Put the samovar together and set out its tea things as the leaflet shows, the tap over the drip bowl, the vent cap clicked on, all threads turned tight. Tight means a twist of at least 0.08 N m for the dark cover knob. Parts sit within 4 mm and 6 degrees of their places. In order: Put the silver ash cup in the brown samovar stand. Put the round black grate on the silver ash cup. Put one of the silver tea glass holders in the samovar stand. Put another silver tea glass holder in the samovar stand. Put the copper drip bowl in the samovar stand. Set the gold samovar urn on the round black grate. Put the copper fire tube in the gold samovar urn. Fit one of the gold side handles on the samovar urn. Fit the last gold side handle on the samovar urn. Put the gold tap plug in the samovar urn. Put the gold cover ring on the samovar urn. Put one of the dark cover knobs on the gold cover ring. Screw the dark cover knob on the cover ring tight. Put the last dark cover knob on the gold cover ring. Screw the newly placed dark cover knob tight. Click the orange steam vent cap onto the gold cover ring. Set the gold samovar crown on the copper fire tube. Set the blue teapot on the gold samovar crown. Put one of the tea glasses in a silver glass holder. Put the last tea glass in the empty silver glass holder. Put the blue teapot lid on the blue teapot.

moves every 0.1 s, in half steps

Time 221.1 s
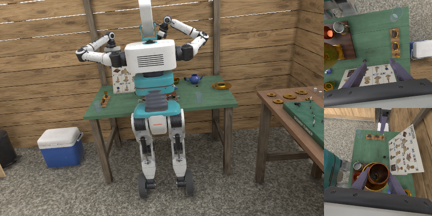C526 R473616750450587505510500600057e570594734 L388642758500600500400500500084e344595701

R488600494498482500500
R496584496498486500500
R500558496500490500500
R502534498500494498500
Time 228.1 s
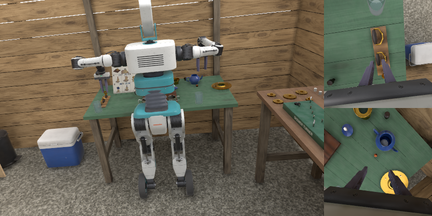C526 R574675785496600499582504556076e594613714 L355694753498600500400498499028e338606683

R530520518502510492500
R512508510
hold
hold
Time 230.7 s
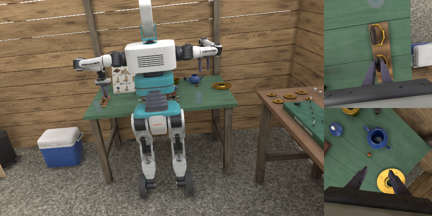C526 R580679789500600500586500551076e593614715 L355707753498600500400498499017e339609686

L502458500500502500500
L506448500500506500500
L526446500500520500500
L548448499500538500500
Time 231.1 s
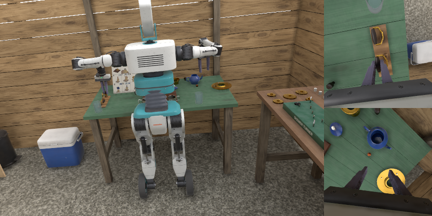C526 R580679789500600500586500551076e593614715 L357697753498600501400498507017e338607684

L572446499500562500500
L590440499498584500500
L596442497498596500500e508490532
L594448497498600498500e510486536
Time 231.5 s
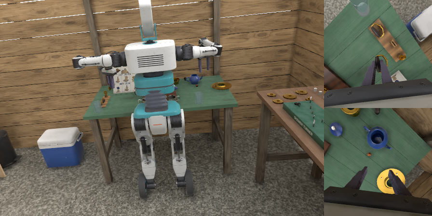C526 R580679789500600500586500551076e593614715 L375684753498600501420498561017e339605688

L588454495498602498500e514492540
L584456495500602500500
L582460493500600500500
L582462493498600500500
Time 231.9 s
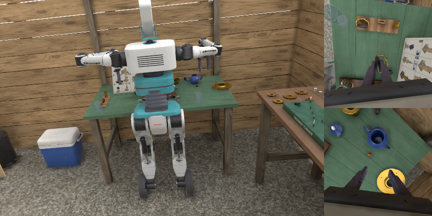C526 R580679789500600500586500551076e593614715 L394674752499600502485498599017e342604697

L582462493498602500500
L584462493498602500500e533486558
L588462491500602500500e539484560
L592464489500602500500e545488564
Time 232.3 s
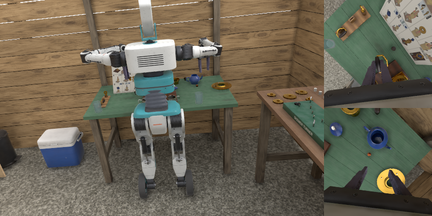C526 R580678789500600500586500551076e593614715 L412666751499600501558500581017e349601710

L598462491498600498500e559484567
L602460491498598500500
L598462491500584500500
L586468491500566498500
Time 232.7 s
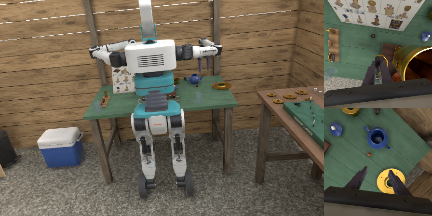C526 R580679789500600500586500551076e593614715 L434658749499600500597501523017e364598725

L562478495500542498500
L538488498500522500500
L518494498500508500500
L504498500500502498500
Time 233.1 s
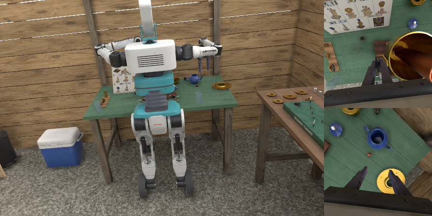C526 R580679789500600500586500551076e593614715 L444654748499600500600501501017e372597731

hold
hold
hold
L500504502
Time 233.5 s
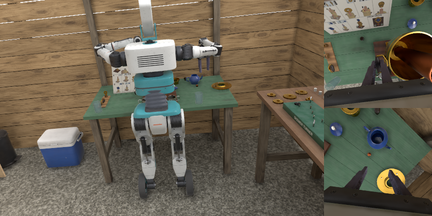C526 R580679789500600500586500551076e593614715 L443654748500600500600500501017e371597730

L498508504
L498510504
L500510502
L500512500
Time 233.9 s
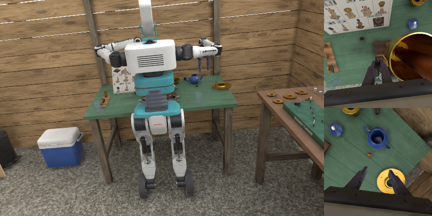C526 R580679789500600500586500551076e593614715 L443656749500600500600500501017e371598730

L500512498
L500510500
L500510502
L500510502
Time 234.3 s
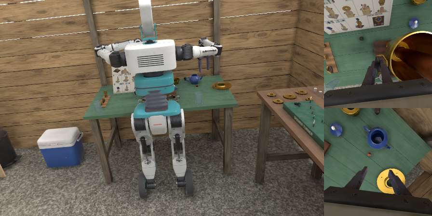C526 R580679789500600500586500551076e593614715 L443659748500600500600500501017e371599730

L500512502
L500512502
L500512502
L500510502
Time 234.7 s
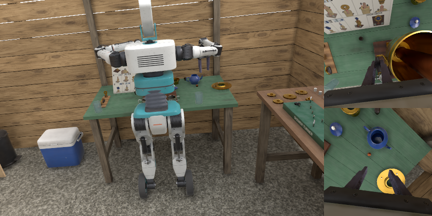C526 R580679789500600500586500551076e593614715 L443661748500600500600500501017e371600730

L500510502
hold
hold
hold
L500502500500498500510
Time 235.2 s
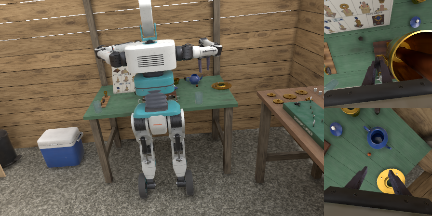C526 R580679789500600500586500551076e593614715 L443663748500600500600500501017e371601730

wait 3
L500500500
hold
hold
L500486500
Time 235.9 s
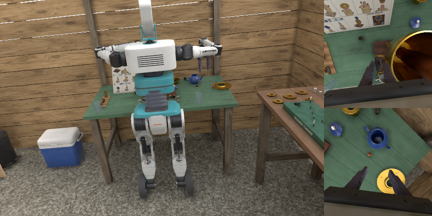C526 R580679789500600500586500551076e593614715 L443663749500600500600500502027e371601730

Re500500500 L500472500e500478500
L498460500
L490456498500494500500
L466464492500480500500
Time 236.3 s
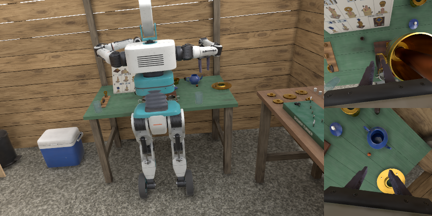C526 R580679789500600500586500551076e593614715 L443656749500600500600500503027e370597730

L440478485500462502500
L412494477500436502500
L394508475500416500500
L392522475500404500500
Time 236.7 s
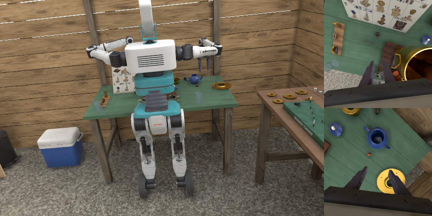C526 R580679789500600500586500551076e593614715 L425653744500600501588500547027e355597717

L398530477500400502500e431510411
L408536479500398502500e443508413
L414540483500398502500
L418544483500398502500
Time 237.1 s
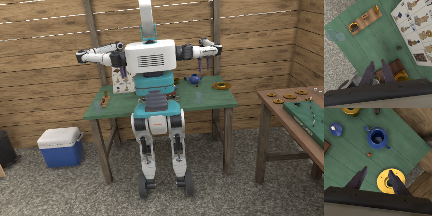C526 R580679789500600500586500551076e593614715 L406659740499600501540500592027e342599697

L420546485500398502500
L422548485500400500500
L422552485502400502500
L420554487502398502500
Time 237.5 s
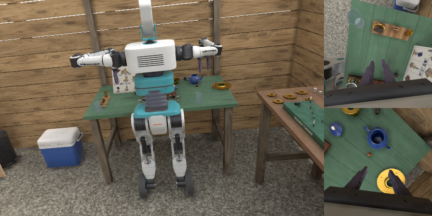C526 R580679789500600500586500551076e593614715 L387671735499600500456499590027e337602680

L418558487502398502500
L412562485502398502500
L410566483502402500500
L414560485502418500500
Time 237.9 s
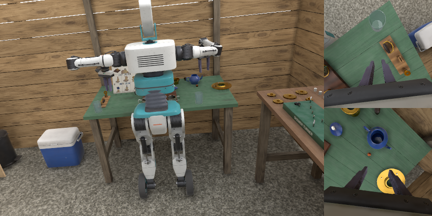C526 R580679789500600500586500551076e593614715 L370683732498600500410498543027e335601667

L424552487502436502500
L448536491502458502500
L468522494502478502500
L484510498
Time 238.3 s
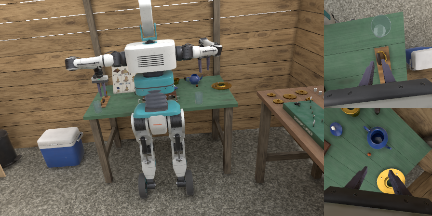C526 R580679789500600500586500551076e593614715 L356693730498600500400498501027e335600662

L496504500500498500500
hold
hold
L502506500
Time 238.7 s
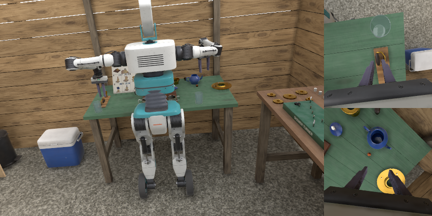C526 R580679789500600500586500551076e593614715 L355694730497600500400497499027e335600662

L502516498
L500530498500500498500
L500540500
L500544500
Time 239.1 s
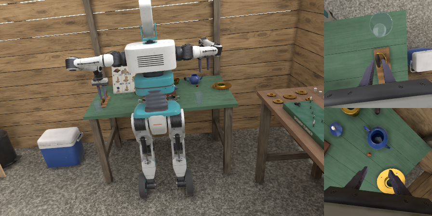C526 R580679789500600500586500551076e593614715 L355700729498600500400498499027e335601664

L498544500
L498534500
L500520500
L502508500
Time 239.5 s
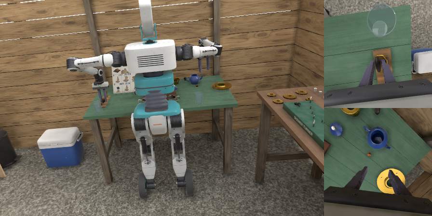C526 R580679789500600500586500551076e593614715 L355707729498600500400498499027e335603667

L500502500
L500502500500500500473
hold
hold
hold
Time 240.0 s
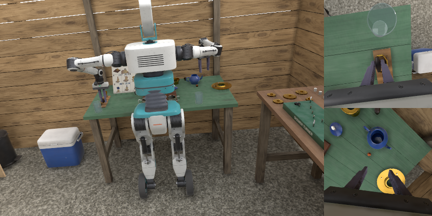C526 R580679789500600500586500551076e593614715 L355707729498600500400498499021e335603667

hold
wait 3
L500488500
L502472500
L504454502
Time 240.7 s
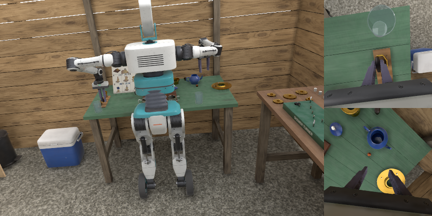C526 R580679789500600500586500551076e593614715 L355705729498600500400498499017e335602666

L510442504
L530434510
L552430513
L576424517
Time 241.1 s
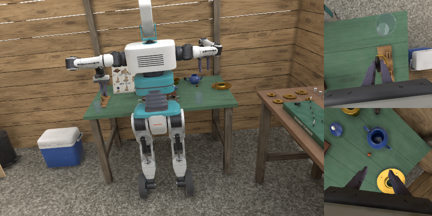C526 R580679789500600500586500551076e593614715 L361691731498600501400498499017e335601665

L592420517
L600418513
Re500500502 L602420511e509500570
L604424509e513494582
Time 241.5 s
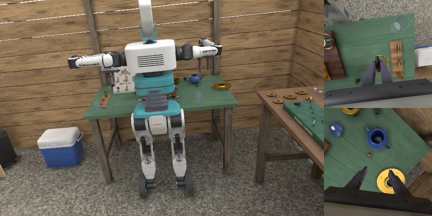C526 R580679789500600500586500551076e593614715 L380675734498600501400498499017e336602676

L604424507e521488594
L608426505e531482598
L608426503e543470604
Re502496500 L608428503e553466605
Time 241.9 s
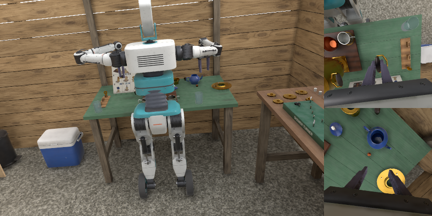C526 R580679789500600500586500551076e593614715 L406657736497600501400498499017e343598698

L608428503
L610428503
L610430503
L612430503500500496500
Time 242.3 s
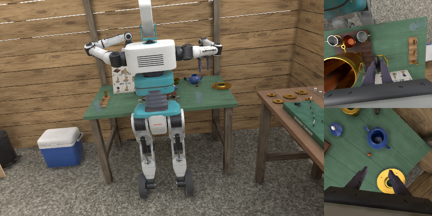C526 R580679789500600500586500551076e593613715 L429641737497600500400497499017e359588720

L612432503e597444561
L612434505e603440549
L614436505500500498500e604426531
L616440509e608430521
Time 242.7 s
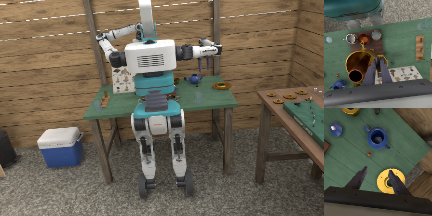C526 R580679789500600500586500551076e593613715 L451628738498600500400498499017e382574731

L618444511e612446515
L620452515e618462511
L622464519e620474505
L620486523e616490501
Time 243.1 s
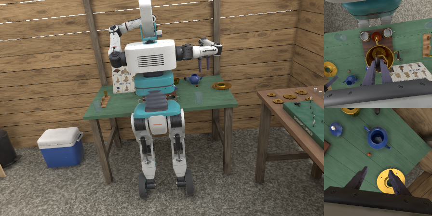C526 R580678789500600500586500551076e593613715 L480615741498600499400498499017e409565734

L614512527e608506497
L596548529e588526501
L574582527502500496500e562538507
L550608523
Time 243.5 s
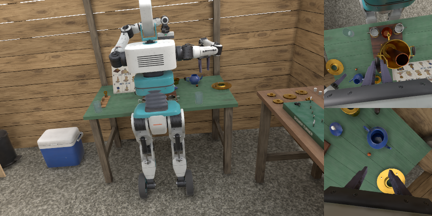C526 R580679789500600500586500551076e593613715 L502624746499600500400499499017e429569734

L532620518
L516616512
L508600506
L502570502
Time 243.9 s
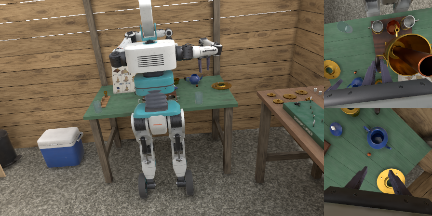C526 R580679789500600500586500551076e593613715 L506649749500600500400500499017e432582738

L500542500
L500520500
hold
hold
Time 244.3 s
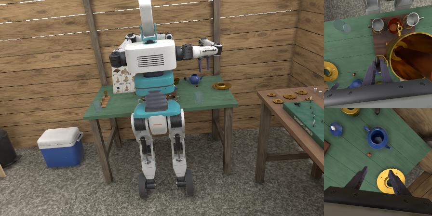C526 R580679789500600500586500551076e593613715 L507654749500600500400500499017e432585739

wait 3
L498504502500498500500
L496508502
L496510502
L500510500
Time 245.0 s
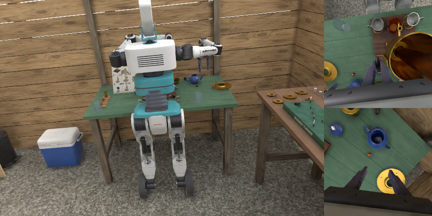C526 R580679789500600500586500551076e593613715 L506656749500600500400500498017e431585739

L500510500
L500510500
L500512500
L500512500
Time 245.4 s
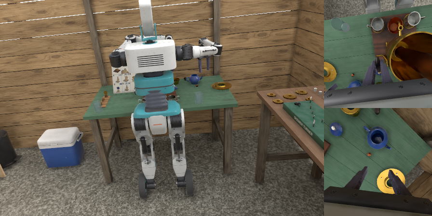C526 R580679789500600500586500551076e593613715 L506658749500600500400500498017e431587739

L500510500
L500510500
L500510500
L500510500
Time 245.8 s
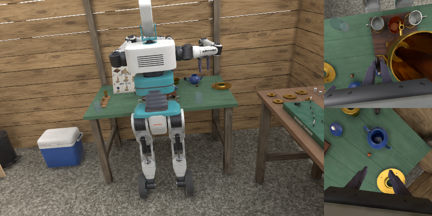C526 R580679789500600500586500551076e593613715 L506660749500600500400500498017e431588740

L500510500
L500510500
L500506500
hold
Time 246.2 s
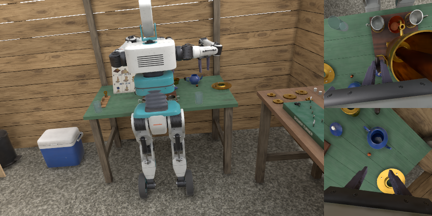C526 R580679789500600500586500551076e593613715 L506663749500600500400500498017e432589740

hold
L500500500500500500510
hold
hold
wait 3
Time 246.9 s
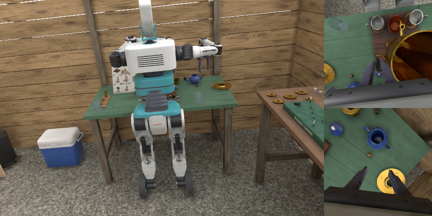C526 R580679789500600500586500551076e593613715 L506663749500600500400500498027e432589740

hold
hold
L500488500
L500470500
L498442502500502500500
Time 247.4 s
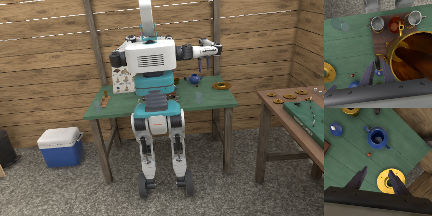C526 R580679789500600500586500551076e593613715 L506660749500600500400500498027e431588740

L494418506500506500500
L478406520500512500500
L460410536500518500500
L435430555500522500500
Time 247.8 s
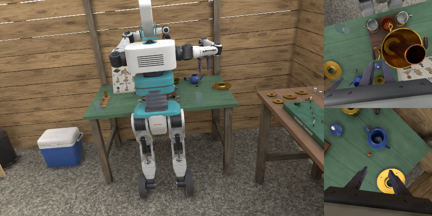C526 R580679789500600500586500551076e593613715 L500639755501600501400501509027e428580739

L413456565500526502497e434482505
L397486563500528502500e418496507
L389508557500530502500e412512507
L385524549500532500500e404522503
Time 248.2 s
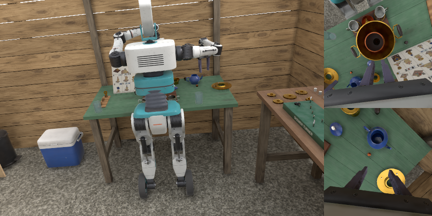C526 R580679789500600500586500551076e593613715 L477637768500600500405500530024e410579740

L382534541500534500500e404526497
L382542533500536502500e408530491
L384546527500538502500e408532483
L384550521500538502500e410532477
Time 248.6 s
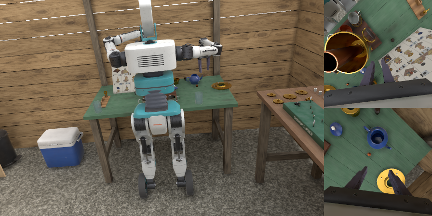C526 R580679789500600500586500551076e593613715 L454645774501600500415500552024e389586737

L384552515500538502500e414532471
L384552511500540502500e418532465
L384554509500540500500e418532457
L384554505500538500500
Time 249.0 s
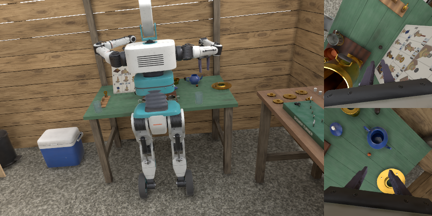C526 R580678789500600500586500551076e593613715 L425658777501600500436500577024e370593729

L384554501500538502500
L384554499500538502500
L384554497500538502500
L384554497500536500500e447520447
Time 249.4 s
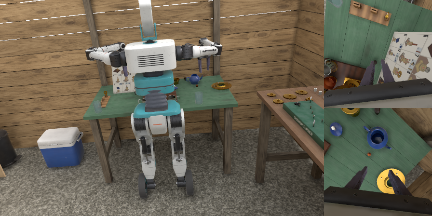C526 R580679789500600500586500551076e593613715 L403668776500600500457500590024e356600718

L384554495500534500500e455512448
L384552493500532500500
L384550493502532502500
L382548493502530502500
